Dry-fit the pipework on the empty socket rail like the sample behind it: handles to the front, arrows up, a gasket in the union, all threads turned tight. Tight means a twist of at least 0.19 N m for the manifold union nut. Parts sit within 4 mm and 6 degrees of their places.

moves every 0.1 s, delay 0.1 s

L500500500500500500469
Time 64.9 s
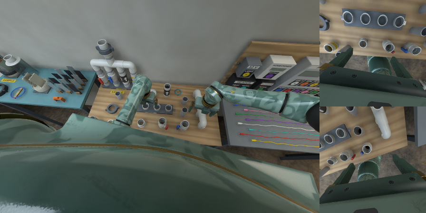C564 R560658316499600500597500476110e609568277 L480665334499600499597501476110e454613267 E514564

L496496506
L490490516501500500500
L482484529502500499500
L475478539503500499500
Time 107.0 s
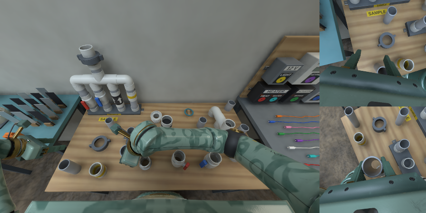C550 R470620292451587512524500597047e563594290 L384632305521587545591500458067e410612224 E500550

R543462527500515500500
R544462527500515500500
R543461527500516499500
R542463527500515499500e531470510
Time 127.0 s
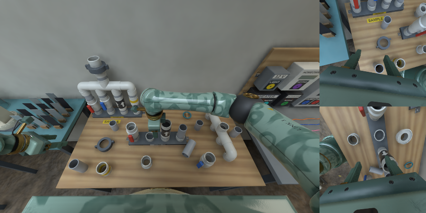C550 R501630320508600502495498600069e568569307 L384632309521587545591500458067e378581212 E500550

R559506487508467474500
R555509488510469476500
R545519490510474481500e513511494
R535532493509479486500e512524489
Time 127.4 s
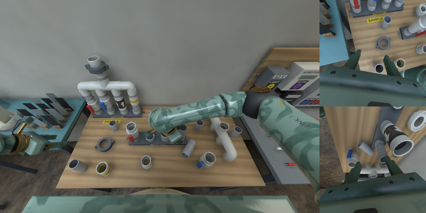C550 R525633314537590523450499586069e574564308 L384632309521587545591500458067e378581212 E500550

R528546495508483489500e509534484
R525553496508485490500
R522553495508486492500
R519547495507487494500
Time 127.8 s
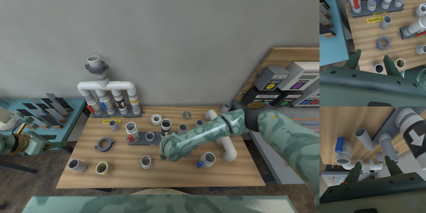C550 R538651312543579544429500570069e578577302 L384632309521587545591500458067e378580212 E500550

R514537497506490496500
R509526498504493497500
R504513499e502509493
R501504499
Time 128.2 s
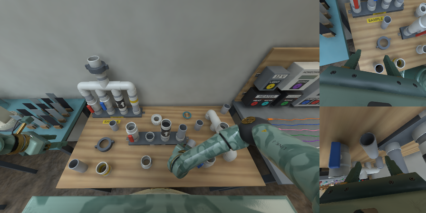C550 R544667311541571557419500559069e578586296 L384632309521587545591500458067e378580212 E500550

hold
hold
R500508500
R500516500e497510492
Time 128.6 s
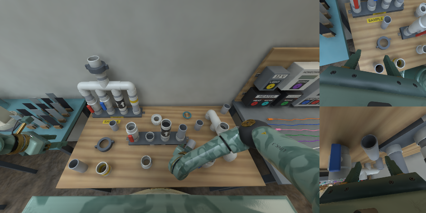C550 R545668310541571557419500558069e579587295 L384632309521587545591500458067e378580212 E500550

R500520499e499514488
R500519499e497512490
R499518499
R499517500
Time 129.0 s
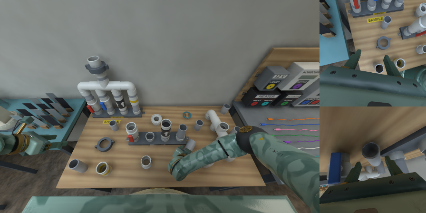C550 R545676310541571557419500558069e578592291 L384632309521587545591500458067e378581212 E500550

R500516500
R500514500e497508493
R500508499
R500502499500500501465
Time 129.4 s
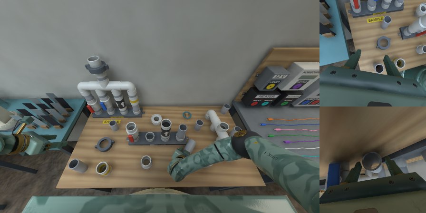C550 R545683310541571557419500558069e575595289 L384632309521587545591500458067e378581212 E500550

hold
R500500500
hold
hold
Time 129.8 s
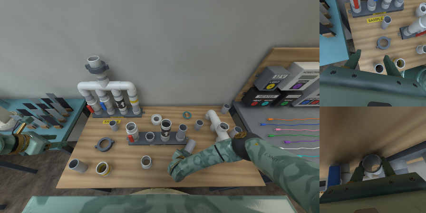C550 R545683310541571557419500558047e575596288 L384632309521587545591500458067e378581212 E500550

hold
R500498500
R500486500
R500472499500501500500
R496464494497507502500
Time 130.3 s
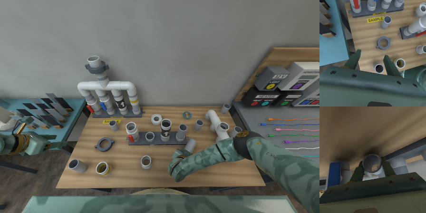C550 R544679310540571557419500558047e576595289 L384632309521587545591500458067e378581212 E500550

R490463489493515506500e509492505
R482469483489525511500e502495504
R475476479487533515500e497498503
R471479478487536518500e497498503
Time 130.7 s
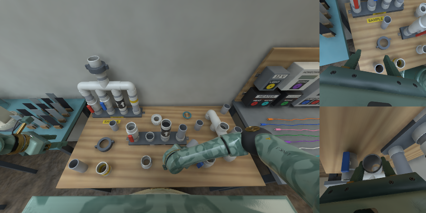C550 R539666305544582537437499578047e581592291 L384632309521587545591500458067e378581212 E500550

R469479480489537521500
R468478485492537522500
R467478490495538523500
R466478497499537523500
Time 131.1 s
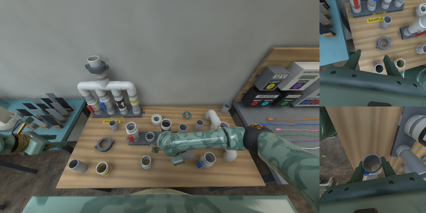C550 R526657298527596505486499599047e581590292 L384632309521587545591500458067e378580212 E500550

R466477503501537523500
R466476511504537523500
R466476517508536522500
R468476524511536521500e501510490
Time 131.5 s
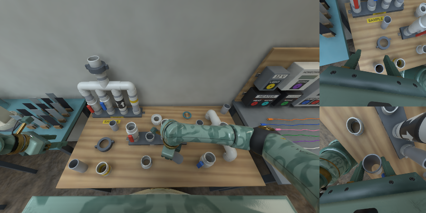C550 R512648300496600502539500592047e585590290 L384632309521587545591500458067e378580212 E500550

R468476529513537520500
R469475535516537517500
R471476540519537515500
R472481545521537512500
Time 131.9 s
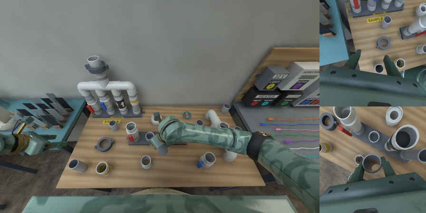C550 R499638314478593530580500559047e583594287 L384632309521587545591500458067e378580212 E500550

R474490546521536509500
R477502544521534506500
R481513539519530504500
R488526525513519502500e469503495
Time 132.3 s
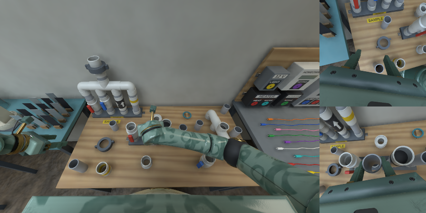C550 R489636332492577563599500513047e566600285 L384632309521587545591500458067e378580212 E500550

R495535511507508501500e485501497
R500533503e495501498
R501526499e497502498
R500515499
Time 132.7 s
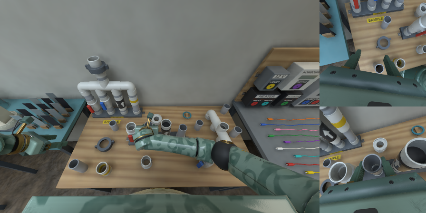C550 R487649337499571571600501500047e557602283 L384632309521587545591500458067e378581212 E500550

hold
hold
hold
R501506499502500500500
R500512498503500500500
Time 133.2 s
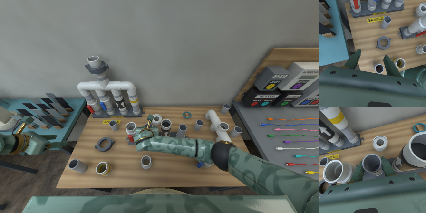C550 R487651337499571570600500501047e557602283 L384632309521587545591500458067e378581212 E500550

R500515498
R500513499501500500500
R501513499
R501514500
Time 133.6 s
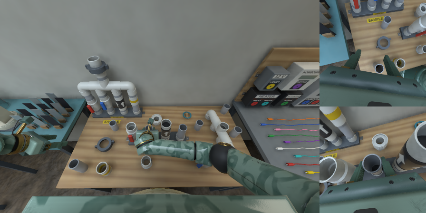C550 R487657337499569572600501501047e556603281 L384632309521587545591500458067e378581212 E500550

R500513500
R500512500
R500507499
hold
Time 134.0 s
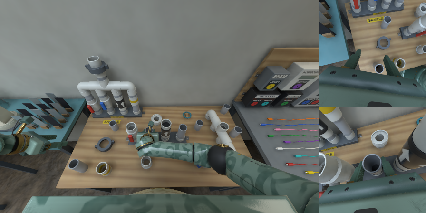C550 R487663337499569573600500501047e554603280 L384632309521587545591500458067e378581212 E500550

hold
hold
R501502499499500500519
Re501498503
R501500499
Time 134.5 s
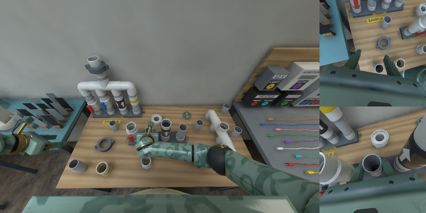C550 R487663337499568573600500501052e554603280 L384632309521587545591500458067e378581212 E500550

R500495500 L502500499
R500484500 L510505495500501500500
R500471500 L520512490500502500513
R500456499e509497505 L531519485500502500500
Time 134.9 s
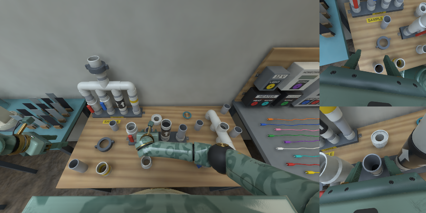C550 R487660336499569572600500501066e555603281 L385633308521587545591500458067e379581211 E500550

R501445500e508496506 L540524480500502500500
R503443501e507497505 L544526479500502500500
R508448501e506498503 L545527478500503500500
R520462502499501500500e516499502 L544527478500503499500
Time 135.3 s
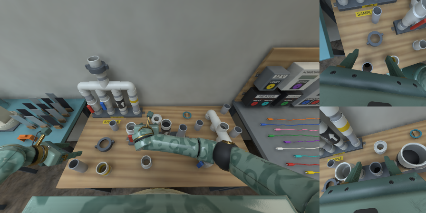C550 R487639336499569572600501501066e558602283 L401642301522587544589500455080e386587204 E500550

R534476505497501500500e528499501 L544527478500503499500
R548490507497500500500e542497499 L541525480500502500500
R557499508497500500500e552494497 L536522483500502500500
R561503508496500500500e556490496 L525520488
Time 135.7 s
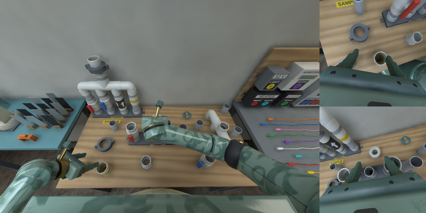C550 R500628338499571570600501501066e570601283 L419654292524587544587500452080e399594197 E500550

R561503508496501500500e555486494 L514517493
R561503508496501500500e554482491 L505510497
R561504508495500499500e552479488
R561504507495500499500e549476486
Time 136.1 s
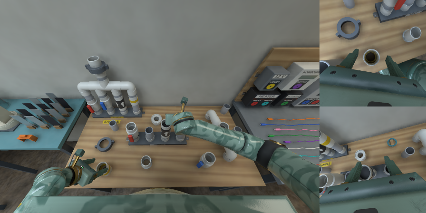C550 R526630341499575566600501500066e593595280 L426661289525587543587500451080e406598194 E500550

R561503507496500500500e547474484 L500500500
R561503508496500500500e544472482
R561503508496501500500e538472481
R561503508496501500500
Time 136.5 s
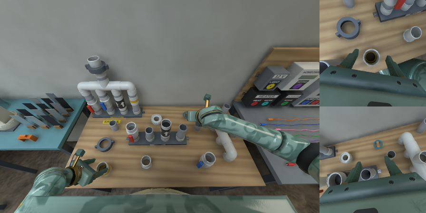C550 R551631344499579561600500501066e613585274 L426661289525587543587500451080e405598194 E500550

R562503507496500500500
R562503508496500500500
R561503508496500500500
R558502507496500500500
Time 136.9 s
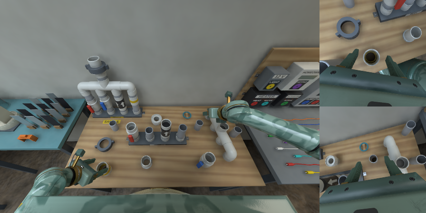C550 R577633347499583556600501500066e626573265 L426661289525587543587500451080e405598194 E500550

R552502506496500499500
R541502505
R527501503498500500500
R513500501
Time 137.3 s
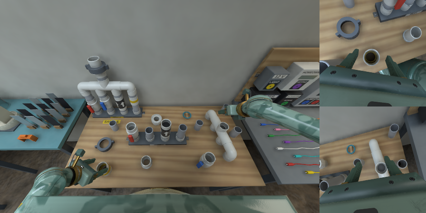C550 R599634350500586551600500501066e631566261 L426661289525587543587500451080e405598194 E500550

hold
R501500500
R500500500
hold
Le477489506
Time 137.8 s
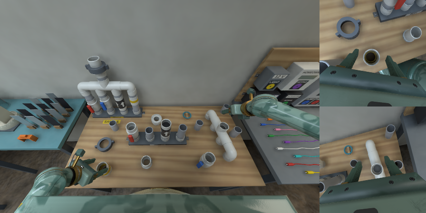C550 R602634350499586550600501501066e632565260 L426661289525587543587500451080e406598194 E500550

Le456477514
Le450472521
L500499500e454471525
L501499500500501499500e460472529
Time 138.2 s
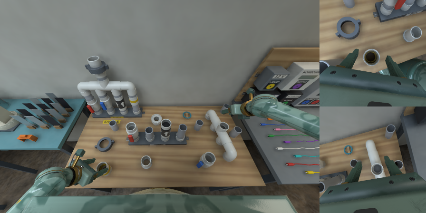C550 R602634350499586550600500501066e632565260 L426661289524587543587500451080e392590199 E500550

L502499500e465473531
L501500499e470475532
Le475477531
Le480479531
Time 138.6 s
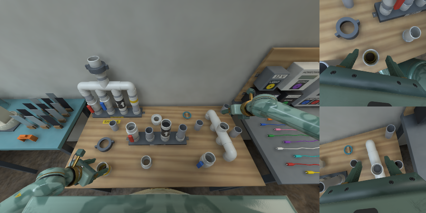C550 R602634350499586550600500501066e632565260 L426661289525587543587500450080e377579212 E500550

L501499500e484481530
L501500499e487483528
L501500499e490486525
Le492487524
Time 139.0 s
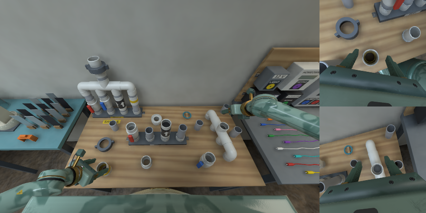C550 R602634350499586550600500501066e632565260 L426661289524587543587500451080e370572224 E500550

Le494488522
hold
hold
L501500499499501499500
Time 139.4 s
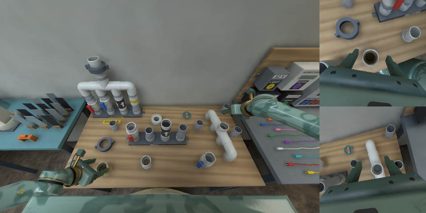C550 R602634350499586550600500500066e632566260 L426661289524587544587501451080e368567232 E500550

hold
L500500500500500500500
L500502500
L499508501
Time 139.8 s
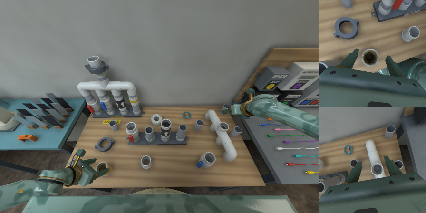C550 R602634350499586550600500501066e632566260 L426661289525587543587500450080e368567232 E500550

L498516502
L499521501
L500522500
L500519500
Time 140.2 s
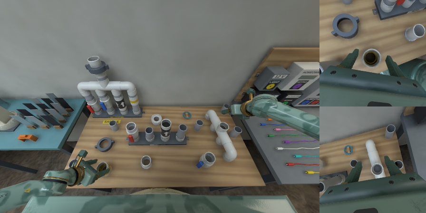C550 R602634350499586550600500501066e632566260 L425667289525587543587500450080e370572232 E500550

L500516500
L500509500
L500503499500500500462
hold
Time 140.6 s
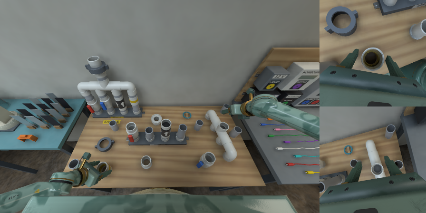C550 R602634350499586550600500501066e632566260 L425674289525587543587500450080e372577231 E500550

hold
L500499500
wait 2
L500496500
L501484500
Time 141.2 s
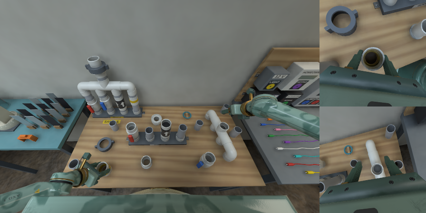C550 R602634350499586550600500501066e632566260 L425674289525587543587500450057e372577231 E500550

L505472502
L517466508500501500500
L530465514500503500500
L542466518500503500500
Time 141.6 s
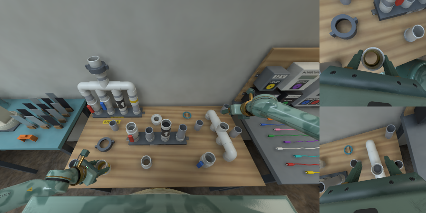C550 R602634350499586550600500501066e632566260 L428664291525587543587500450057e370572232 E500550

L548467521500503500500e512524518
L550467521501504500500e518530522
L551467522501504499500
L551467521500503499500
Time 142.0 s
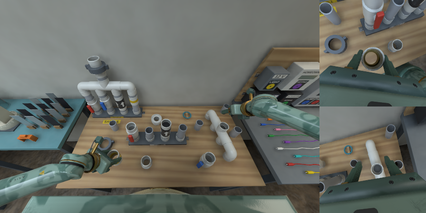C550 R602634350499586550600500501066e632566260 L447650299527587542584500446057e374581240 E500550

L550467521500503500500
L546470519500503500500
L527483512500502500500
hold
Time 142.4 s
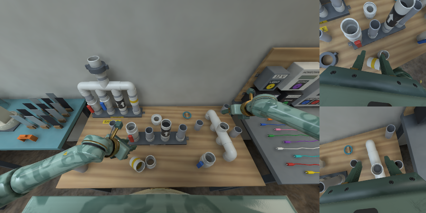C550 R602634350499587550600500500066e631565260 L468637307529587540581499442042e388595253 E500550

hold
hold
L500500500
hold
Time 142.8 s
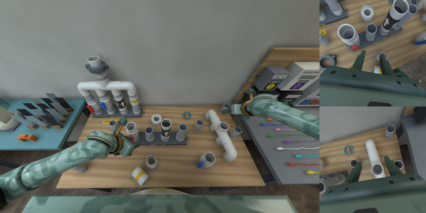C550 R602634350499586550600500501066e632565260 L470636309530587540581499441042e390596255 E500550

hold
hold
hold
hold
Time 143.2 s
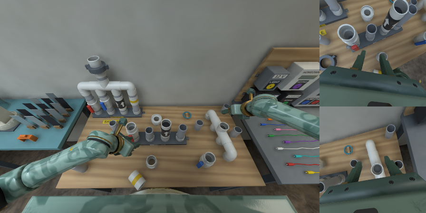C550 R602634350499586550600500501066e632565260 L470636309530587540581499442042e390596254 E500550

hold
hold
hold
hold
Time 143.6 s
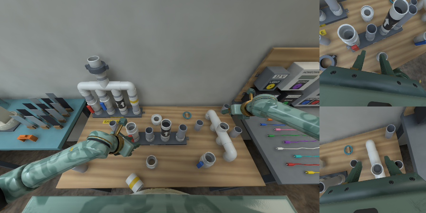C550 R602634350499586550600500501066e632565260 L470636309530587540581499442042e390596254 E500550

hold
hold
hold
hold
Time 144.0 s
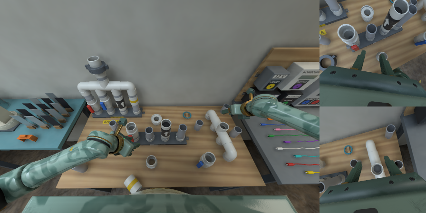C550 R602634350499586550600500501066e632565260 L470636309530587540581499442042e390596254 E500550

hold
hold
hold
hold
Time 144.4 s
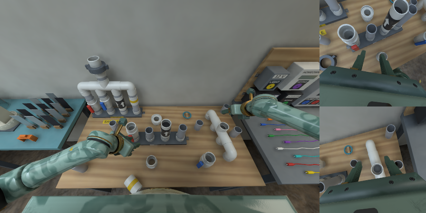C550 R602634350499586550600500501066e632565260 L470636309530587540581499442042e390596254 E500550

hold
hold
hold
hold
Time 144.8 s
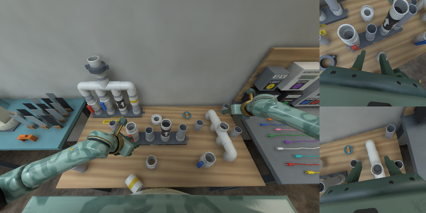C550 R602634350499586550600500501066e632565260 L470636309530587540581499442042e390596254 E500550

hold
L497505495495494503500
L494511489489486506535
L492517482482478509500
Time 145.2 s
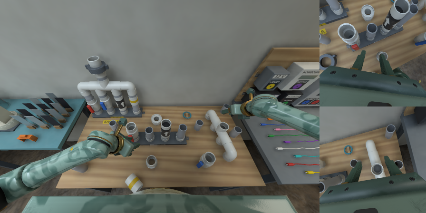C550 R602634350499586550600500501066e632565260 L470637308527588539583499444042e391597255 E500550

L492520477477473510500
L492521474475471509500
L492521473473471506500
L493521473472470503500
